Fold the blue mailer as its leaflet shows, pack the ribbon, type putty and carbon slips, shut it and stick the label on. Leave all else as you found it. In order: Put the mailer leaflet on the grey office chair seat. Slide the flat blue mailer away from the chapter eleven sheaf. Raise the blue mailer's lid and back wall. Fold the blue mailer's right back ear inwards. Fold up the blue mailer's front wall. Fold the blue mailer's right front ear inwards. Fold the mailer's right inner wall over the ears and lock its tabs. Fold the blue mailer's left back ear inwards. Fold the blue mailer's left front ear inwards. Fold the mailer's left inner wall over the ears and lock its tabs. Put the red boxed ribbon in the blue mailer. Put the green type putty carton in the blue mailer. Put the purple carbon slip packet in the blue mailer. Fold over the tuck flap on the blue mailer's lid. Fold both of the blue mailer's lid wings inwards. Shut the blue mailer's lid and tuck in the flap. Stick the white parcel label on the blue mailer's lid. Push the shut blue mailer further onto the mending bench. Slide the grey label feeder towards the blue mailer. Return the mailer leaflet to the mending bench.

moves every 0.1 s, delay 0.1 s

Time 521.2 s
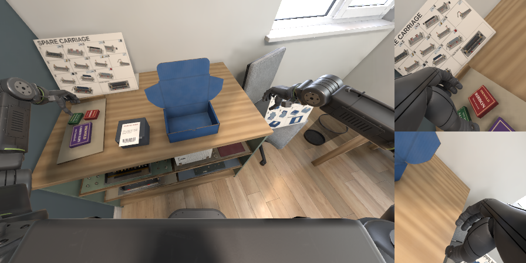C555 R576598357496599516474483595036t513515604i518563605m503563605r489563602l477565591e623561262 L359605358500600505512505401062t513498604i518424605m503423605r489423602l477422591e384582264 E500554

B502507496
hold
hold
hold
hold
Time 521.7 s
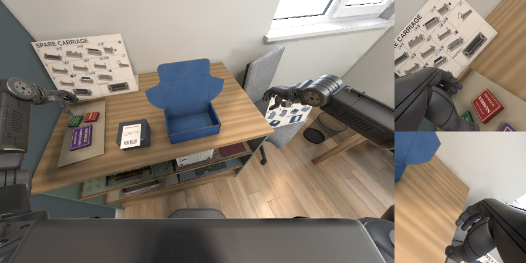C555 R576598357495599516474483595036t513515604i518563605m503563605r489563602l477565591e622561263 L358604358499600505512505401062t513498604i518424605m503423605r489423602l477422591e382582265 E500554

L503515509500499500500t500503500i500497500m500498500r500498500l500498499
L507530517500498500500t500507500i500493500m500493500r500493500l500494497
L509543520500497500500
L508547516500497500500t500504500l499495498
L505540509
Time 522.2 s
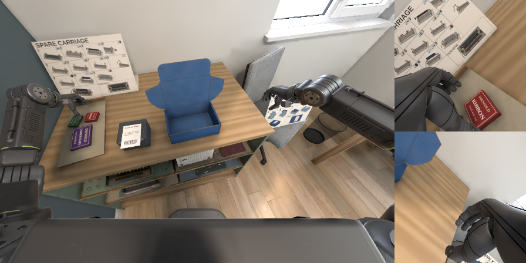C555 R576598357496599516474483595036t513515604i518563605m503563605r489563602l477565591e622561263 L360617364500600505515505401075t513504604i518417605m503417605r489416602l477418589e387586270 E500554

L502530503
L501522500
L501518499
L501511499
L500505499
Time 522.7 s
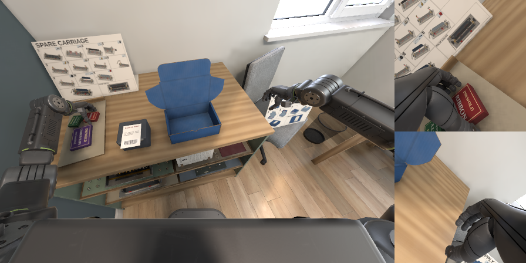C555 R576598357496599516474483595036t513515604i518563605m503563605r489563602l477565591e622561263 L361628366499600505516505401076t513505604i518417605m503417605r489416602l477416588e390589271 E500554

hold
Lt500497500i500504500m500502500r500502500l500502501
Lt500495500i500506500m500505500r500504500l500504502
Lt500494500i500506500r500504500
Lt500494500i500506500m500505500r500504500l500504502
Lt500494500i500506500m500505500r500504500l500504502
